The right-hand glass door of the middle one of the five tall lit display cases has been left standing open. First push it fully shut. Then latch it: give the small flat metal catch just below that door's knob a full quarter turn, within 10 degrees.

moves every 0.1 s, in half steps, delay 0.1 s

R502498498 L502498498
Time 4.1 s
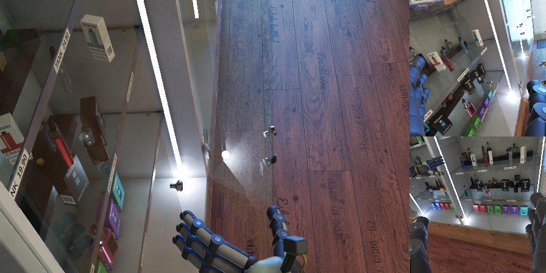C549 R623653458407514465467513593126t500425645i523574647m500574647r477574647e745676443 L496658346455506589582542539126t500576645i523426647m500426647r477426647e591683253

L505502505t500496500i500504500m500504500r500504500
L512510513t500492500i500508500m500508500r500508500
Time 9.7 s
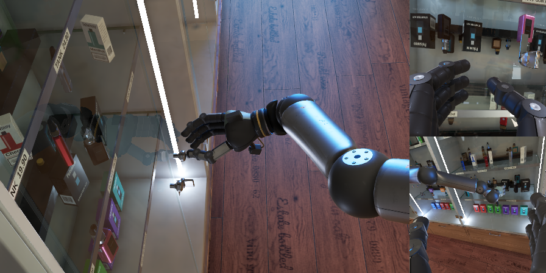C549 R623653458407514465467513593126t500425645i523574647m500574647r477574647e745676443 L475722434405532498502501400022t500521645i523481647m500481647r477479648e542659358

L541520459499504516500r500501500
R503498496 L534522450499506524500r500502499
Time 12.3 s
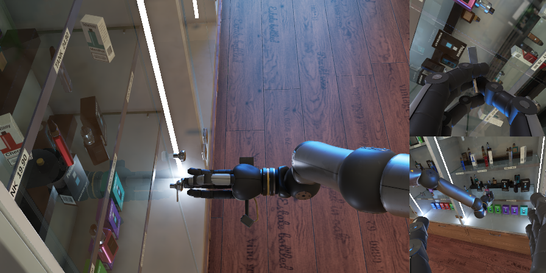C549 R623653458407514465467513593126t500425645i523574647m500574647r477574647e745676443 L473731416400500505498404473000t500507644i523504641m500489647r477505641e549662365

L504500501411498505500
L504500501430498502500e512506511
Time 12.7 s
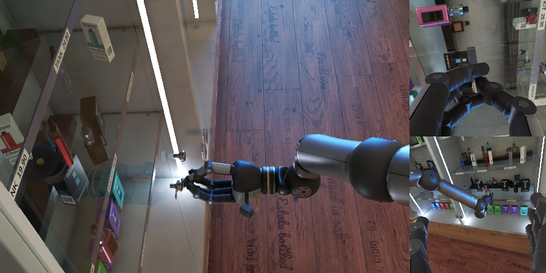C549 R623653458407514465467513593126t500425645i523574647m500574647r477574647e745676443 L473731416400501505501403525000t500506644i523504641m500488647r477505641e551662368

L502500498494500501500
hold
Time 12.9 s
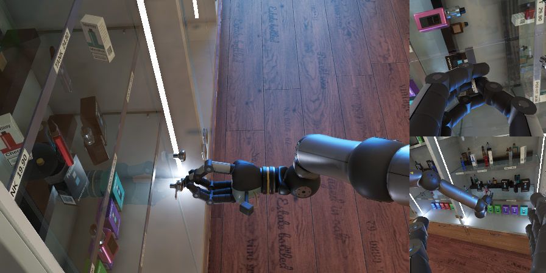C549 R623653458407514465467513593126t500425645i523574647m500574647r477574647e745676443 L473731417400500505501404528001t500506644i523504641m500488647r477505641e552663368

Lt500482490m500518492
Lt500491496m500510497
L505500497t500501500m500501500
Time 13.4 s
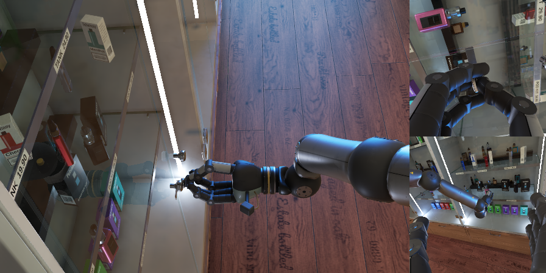C549 R623653458407514465467513593126t500425645i523574647m500574647r477574647e745676443 L473731416400500505501404528004t500509645i523504641m500487648r477505641e552663368

L511498498t500500499i500498500m500499499r500498500
L519498498t500500499i500497501m500498500r500497501
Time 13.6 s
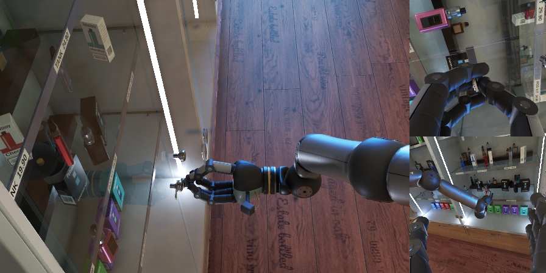C549 R623653458407514465467513593126t500425645i523574647m500574647r477574647e745676443 L474731417400500505501404528005t500509645i523503641m500486647r477504641e552663368

L533502496t500504499i500492501m500495499r500492501
L551504498500500498500t500510500i500485504m500493500r500484504
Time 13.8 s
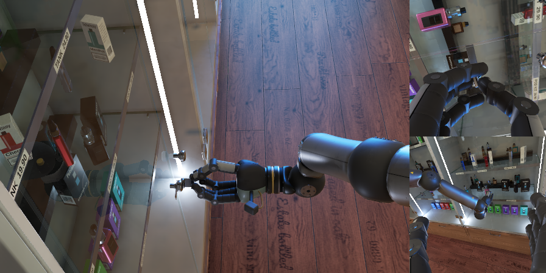C549 R623653458407514465467513593126t500425645i523574647m500574647r477574647e745676443 L477731417400500505501404528007t500509644i523501642m500485647r477502641e552663367

L563508502498504487500t500513501i500482504m500491500r500482504
L566510507498510477500t500514501i500481504m500490500r500481504
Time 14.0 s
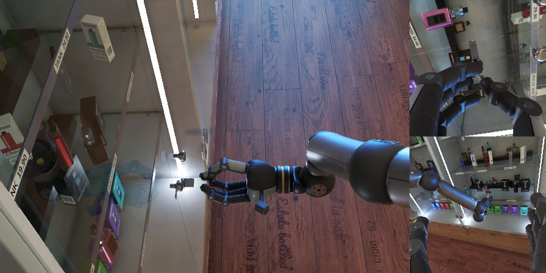C549 R623653458407514465467513593126t500425645i523574647m500574647r477574647e745676443 L484732417400505507497404528019t500516644i523491644m500480647r477491644e550663366

L564510509499510475500t500514500i500482502m500489499r500482502
L559512512500508480500t500511500i500486501r500486501
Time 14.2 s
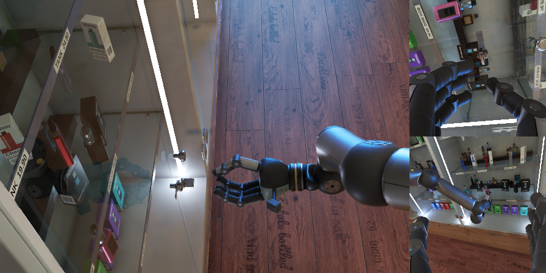C549 R623653458407514465467513593126t500425645i523574647m500574647r477574647e745676443 L491734419402514511490405529032t500524645i523480646m500474647r477481646e547661364

L548510514501506486500m500496500r500491501
L529508508499504494500m500499500
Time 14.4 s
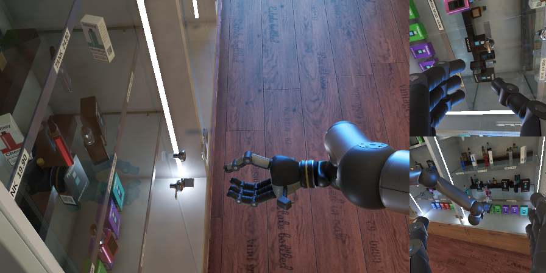C549 R623653458407514465467513593126t500425645i523574647m500574647r477574647e745676443 L497735420403520513485406529042t500529645i523473646m500470646r477473646e547661364

L516504503m500501500
L506502499r500499500
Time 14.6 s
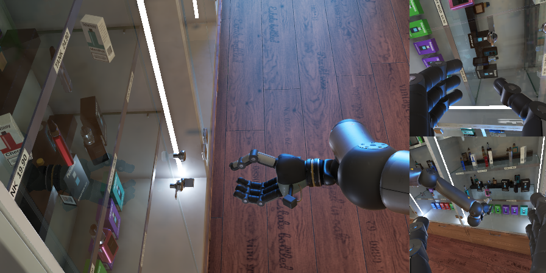C549 R623653458407514465467513593126t500425645i523574647m500574647r477574647e745676443 L499736421403521514484406530043t500530645i523472646m500470646r477472647e547661364

Lr500499500
hold
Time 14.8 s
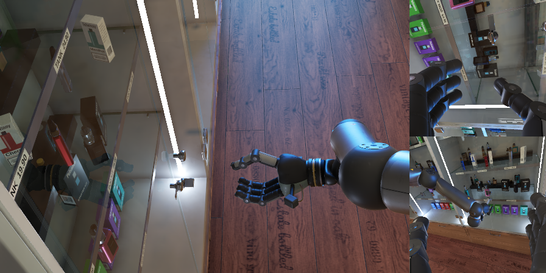C549 R623653458407514465467513593126t500425645i523574647m500574647r477574647e745676443 L499736421403520514484406530043t500531645i523472646m500470646r477471647e548661364

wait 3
L501496494
hold
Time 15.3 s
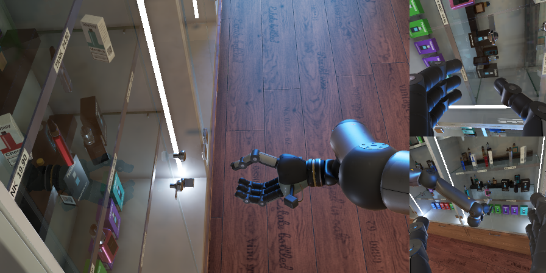C549 R623653458407514465467513593126t500425645i523574647m500574647r477574647e745676443 L499736421403520514484406530043t500531645i523472646m500470646r477471647e547661364

hold
hold
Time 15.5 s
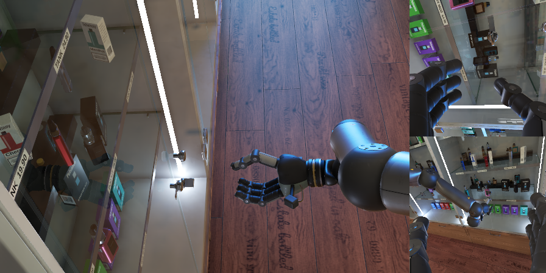C549 R623653458407514465467513593126t500425645i523574647m500574647r477574647e745676443 L499736421403520514484406530043t500531645i523472646m500470646r477471647e547661363

hold
hold
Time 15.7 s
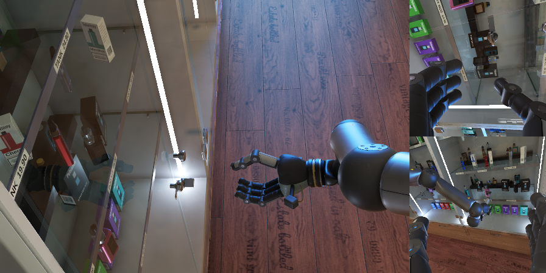C549 R623653458407514465467513593126t500425645i523574647m500574647r477574647e745676443 L499736421403520514484406530043t500531645i523472646m500470646r477471647e547661363

hold
hold
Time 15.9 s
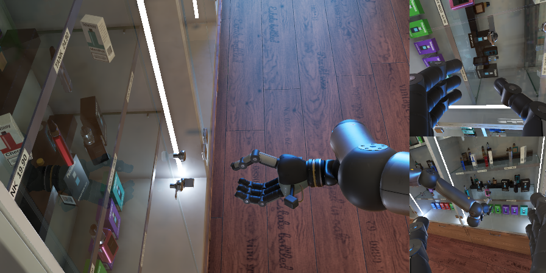C549 R623653458407514465467513593126t500425645i523574647m500574647r477574647e745676443 L499736421403520514484406530043t500531645i523472646m500470646r477471647e547661364

hold
hold
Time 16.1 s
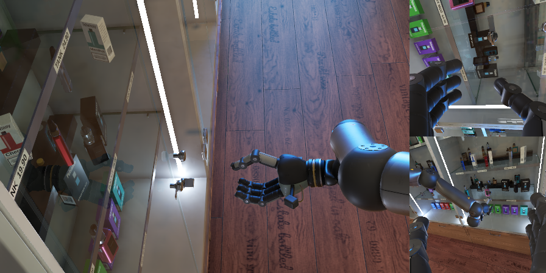C549 R623653458407514465467513593126t500425645i523574647m500574647r477574647e745676443 L499736421403520514484406530043t500531645i523472646m500470646r477471647e547661364

hold
hold
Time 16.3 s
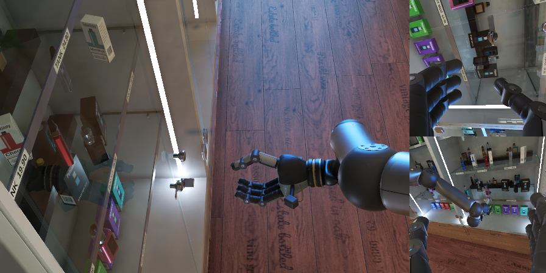C549 R623653458407514465467513593126t500425645i523574647m500574647r477574647e745676443 L499736421403520514484406530043t500531645i523472646m500470646r477471647e547661364

done
